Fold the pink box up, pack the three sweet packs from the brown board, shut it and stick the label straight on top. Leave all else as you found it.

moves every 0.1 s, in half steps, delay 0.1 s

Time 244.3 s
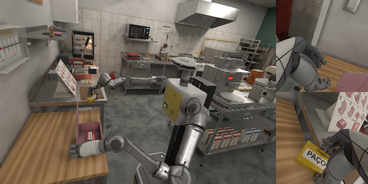C524 R421653535500600501410500544053t513518634i525588635m507588635r489588631e487624601 L438651395437557554571514569035t514475634i525424635m507424635r488424632e569661371

R532494390498476501500t501516498e469482444
R532494393498476501500t501516497e472488440
R532496393497476499500t501517497e474502432
R532498393499476498500t501517497e477508429
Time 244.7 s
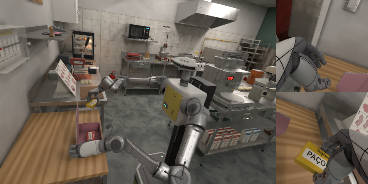C524 R427652511500600501404500528053t513518634i525588635m507588635r489588631e481622589 L438651395437557554571514569035t514475634i525424635m507424635r488424632e569661371

R529502392500476500500t501516497e479508426
R527508393498476501500t501516497e484512425
R527516396498470501500t501516497e488512432
R525522397498464501500t501517497e492512439
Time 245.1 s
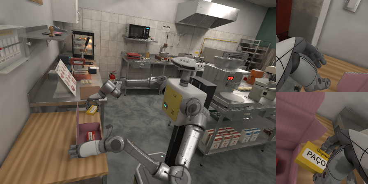C524 R433654488500600500400500510053t513518634i525588635m507588635r489588631e476624573 L438651395437557554571514569035t514475634i525424635m507424635r488424632e569661371

R523530398497462499500t501517497e495514439
R523536401497462499500t501516497
R520542407498462501500t501516497
R514552418498466501500t501516497e510540451
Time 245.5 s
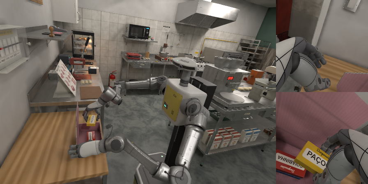C524 R438661466500600501402501481053t513518634i525588635m507588635r489588631e475626559 L438651395437557554571514569035t514475634i525424635m507424635r488424632e569661371

R507572444498480501500t501516497
R503588467497492499500t501516497
R501580490t501516498
R501558502t501516498
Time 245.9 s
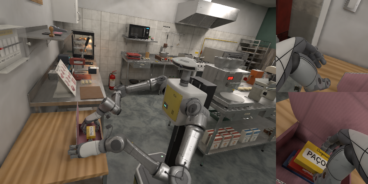C524 R439677454501600501405501468053t513518634i525588635m507588635r489588631e477635550 L438651395437557554571514569035t514475634i525424635m507424635r488424632e569661371

R500530504t501516498
Rt501517497
Rt501517497
Rt501517497
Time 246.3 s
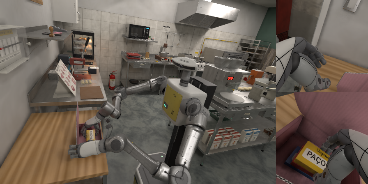C524 R439683454500600500405500469053t513518634i525587635m507588635r489588631e479640550 L438651395437557554571514569035t514475634i525424635m507424635r488424632e569661371

Rt501517497
Rt501517497
R501498506t501517497
R501498509t501517497
Rt501517497
Rt501517497
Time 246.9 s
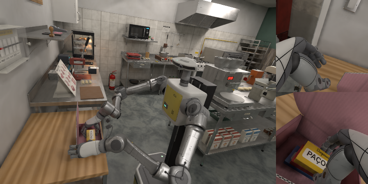C524 R439683455500600500405500469053t513518634i525587635m507588635r489588631e479640551 L438651395437557554571514569035t514475634i525424635m507424635r488424632e569661371

Rt501517497
Rt501517497
Rt501511499i499493500m500498500r500498500
Rt500503500i500498500m500499500r500499500
Rt500499500i500501500m500501500r500501500
hold
Ri500501500m500501500r500501500
Rt500499500i500501500m500501500r500502500
Rt500497500i500503500m500503500r500503500
hold
Rt500497500i500501500m500501500r500501500
Rt500497500i500499500
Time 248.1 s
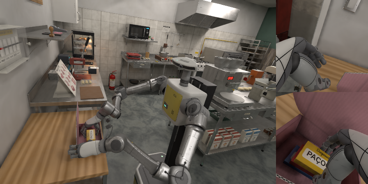C524 R439683455500600500405500469062t512513634i525592635m507592635r489591631e479640551 L438651395437557554571514569035t514475634i525424635m507424635r488424632e569661371

R501488502i500499500
R502456503
R505422504499500503500t500502500i500498500m500498500r500498500e486460500
R507404503498500508500t500504500m500499500e484452501
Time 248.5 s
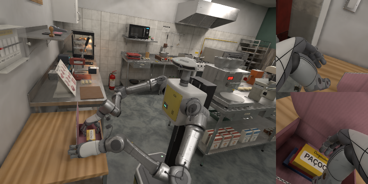C524 R439677455500600500405500469063t512511634i525591635m507591635r489591631e478639551 L438651395437557554571514569035t514475634i525424635m507424635r488424632e569661371

R509396504497500514500t500501500i500499500r500499500e486454500
R509394504495500518500t500502500i500497500m500497500r500497500e487454506
R509394504492500521500t501504500i500495500m500495500r500495500
R510396505492500521500i500495500m500495500r500495500
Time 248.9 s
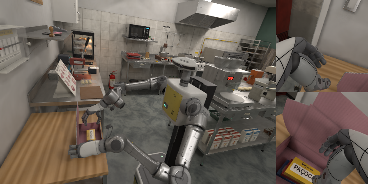C524 R440655455489599496406488469058t513514634i525588636m507589635r489588631e475628552 L438651395437557554571514569035t514475634i525424635m507424635r488424632e569661371

R508396505494500520500t501504500i500495500m500494500r500495500
R501398502494500520500t501504500i500495500m500495500r500495500
R492400498492500521500i500495500m500495500r500495500e492452495
R483402496492500521500t501503500i500495500m500495500r500495500e493452497
